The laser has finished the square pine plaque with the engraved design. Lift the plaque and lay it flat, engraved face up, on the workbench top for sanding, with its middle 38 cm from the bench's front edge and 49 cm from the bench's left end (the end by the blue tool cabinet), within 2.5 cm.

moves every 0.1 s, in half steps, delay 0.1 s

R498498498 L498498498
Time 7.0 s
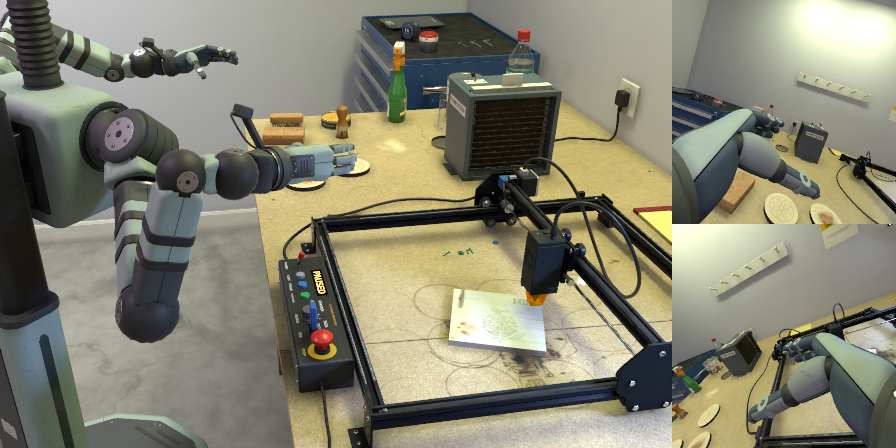C527 R496603522511525596599498489081t513490603i518589604m503590605r489590602e432645470 L430611678575520437435533432081t513510603i518411604m503411605r489410602e323585664

Rt506503501i500503499m500501500
Rt531522501i501508497m500508499r500503499
R498500500t548548489i503521488m500521494r499511496
Rt542569472i504526481m500528489r497523487
Rt509574460i504522481m500525486r496526483
Rt488553469i502512488m500518487
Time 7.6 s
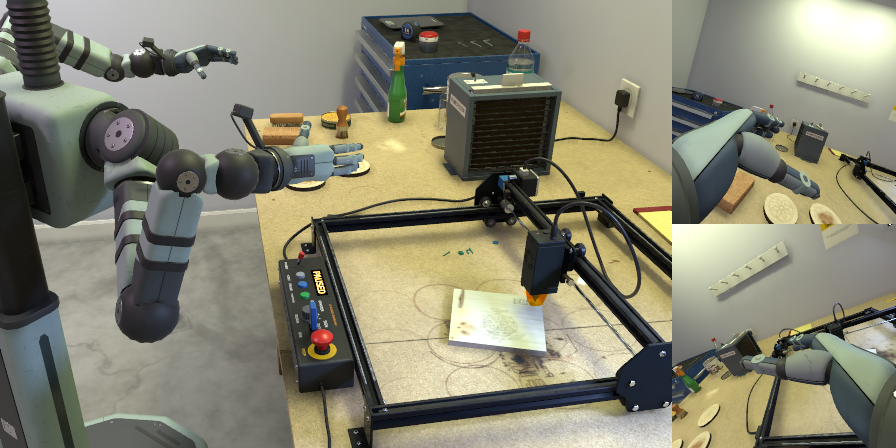C527 R496603522511525596599498489055t566545587i521611591m503615598r488607594e432645470 L431611678575520437435533432081t513510603i518411604m503411605r489410602e323585664

Ri501504495m501508493r498509492
Rt493509493i500499500m501502498
Rt496502500i499485508m500490507r500497502
Rt500498502i498467508m500470512r502481511
Rt501497503i498458500m500454507r503460511
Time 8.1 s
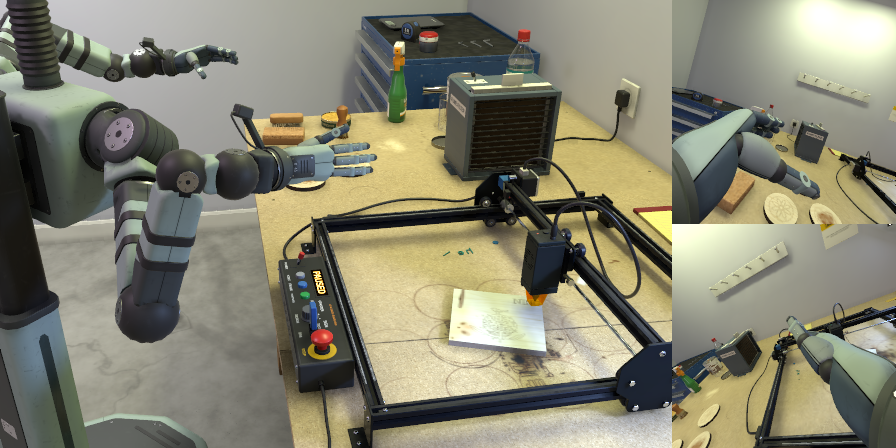C527 R496603522511525596599498489021t551585563i522612590m504624591r485620584e432645470 L430611678575520437435533432081t513510603i518411604m503411605r489410602e323585664

Rt503496502i499469493m500459497r503459503
Rt503497502m500476493r502469496
Ri500495497r501485495
Rm500496498r500493497
Rr500496498
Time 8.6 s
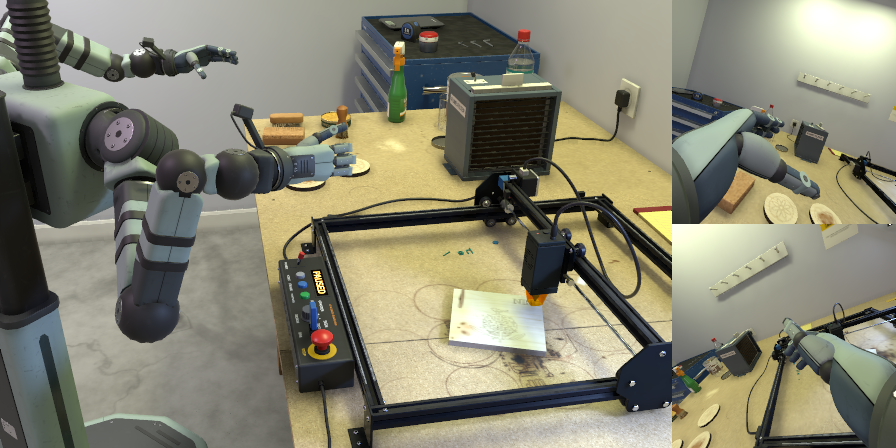C527 R496603522511525596599498489000t554581567i520568589m504572594r489570591e432645470 L430611678575520437435533432081t513510603i518411604m503411605r489410602e323585664

R503500494498500500500m500499500
R512504485494500497500e487484489
R527508475486500497500e480470478
R540514460480502496500e483456472
R557520449472502495500e489444469
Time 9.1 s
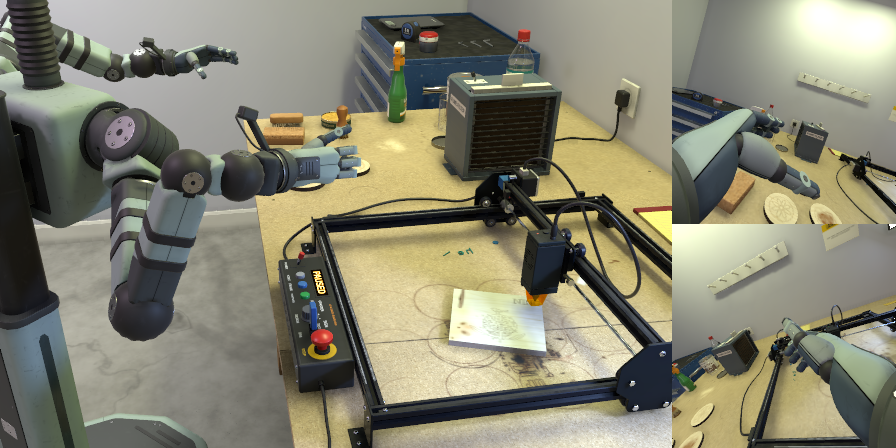C527 R499604519511529595599496489000t554580567i520568588m504571593r489566589e430642468 L431611678575520437435533432081t513510603i518411604m503411605r489410602e323585664

R570526441469504493500e495434469
R577530437465504492500
R577532435465504492500 L498500500
R577534437465504492500
R579536438465504492500
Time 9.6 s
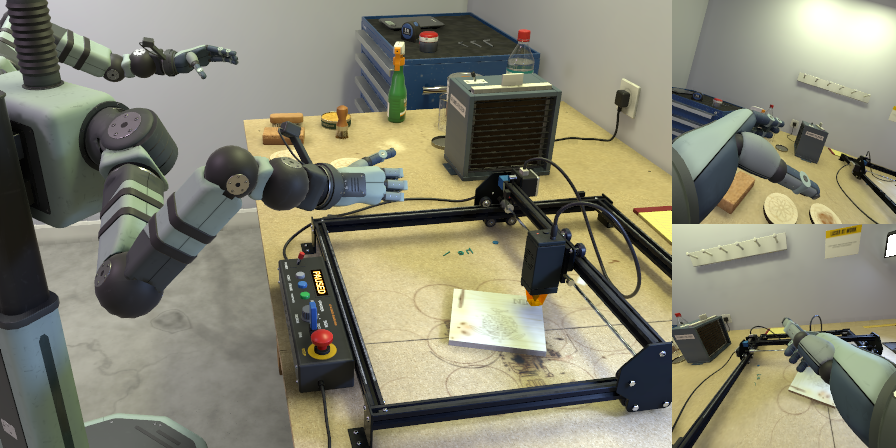C527 R517613504516554583599488489000t554580567i520568588m504571593r489566589e431627461 L430611678575520437435533432081t513510603i518411604m503411605r489410602e323585664

R578538442465504492500
R578540444465504492500
R576544445465504492500
R576546447463504492500
R575550449463504492500
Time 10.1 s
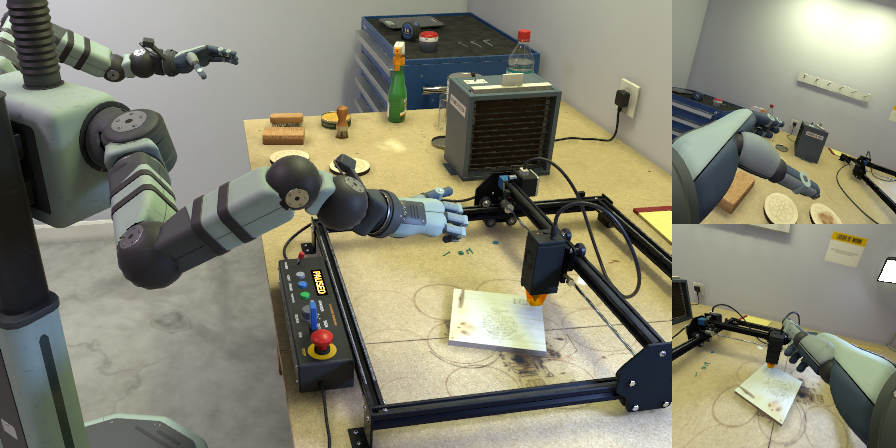C527 R538625488522576561597479492000t554580567i520568588m504571593r489566589e441615461 L431611678575520437435533432081t513510603i518411604m503411605r489410602e323585664

R575554453465504492500
R573558457465504492500
R574562461465504492500
R572570467465504492500
R567576475465504492500
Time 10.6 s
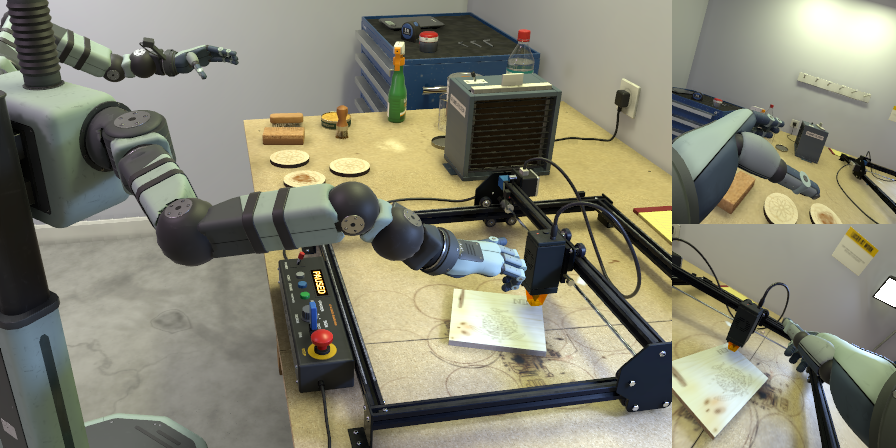C527 R558641475528590533596472498000t554580567i520568588m504571593r489566589e454609466 L431611678575520437435533432081t513510603i518411604m503411605r489410602e323585664

R560576484467504493500
R549570493471504493500
R534556501479502494500
R520540504486502495500
R510522503492502497500
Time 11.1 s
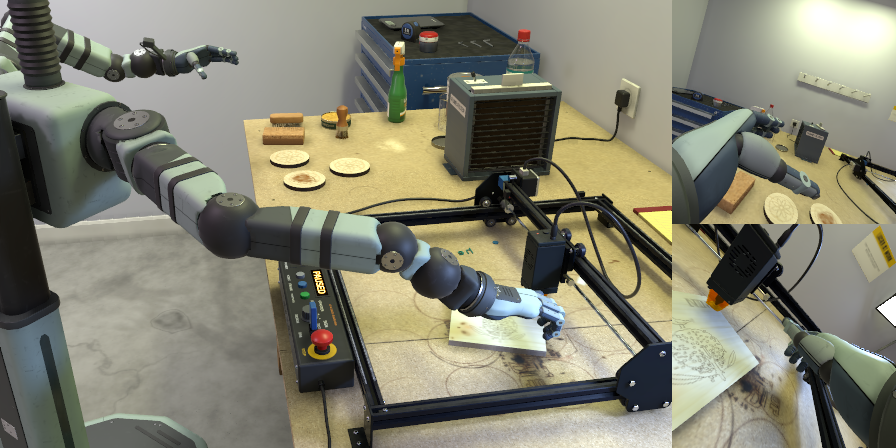C527 R574660470533594505594467505000t554580567i520568588m504571593r489566589e466612474 L431611678575520437435533432081t513510603i518411604m503411605r489410602e323585664

hold
hold
hold
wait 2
R496496500
R494496499
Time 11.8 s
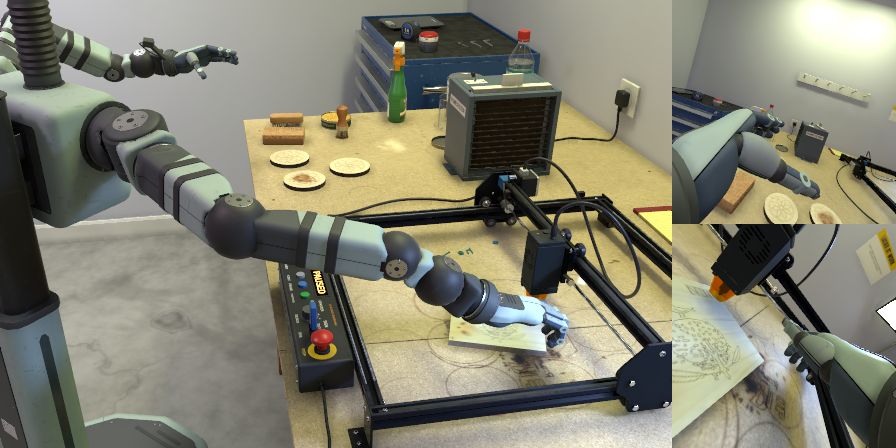C527 R575662470534594502594466505000t554580567i520568588m504571593r489566589e466612474 L431611678575520437435533432081t513510603i518411604m503411605r489410602e323585664

hold
hold
R500500500500502498500
R510518499500514498500
R518540498500526496500
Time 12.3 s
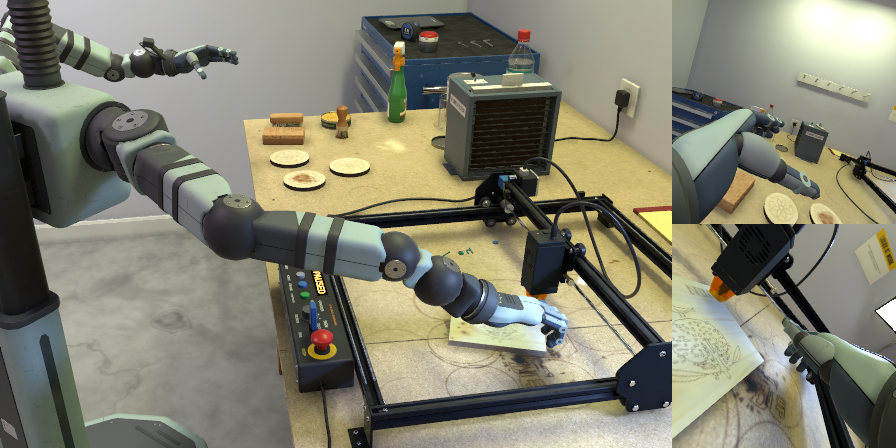C527 R575664470535594501594465502000t554580567i520568588m504571593r489566589e467613474 L430611678575520437435533432081t513510603i518411604m503411605r489410602e323585664

R518552500498534496500
R508552501498534496500e513528515
R502532502500522496500
hold
hold
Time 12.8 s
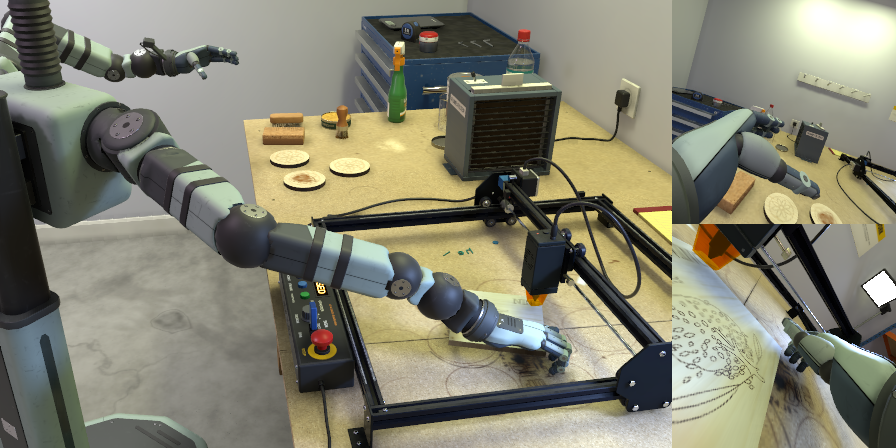C527 R578674470537593493591462481000t554580567i520568588m504571593r489566589e469618477 L431611678575520437435533432081t513510603i518411604m503411605r489410602e323585664

hold
R496500500
R496504500
R496506500
R498496500
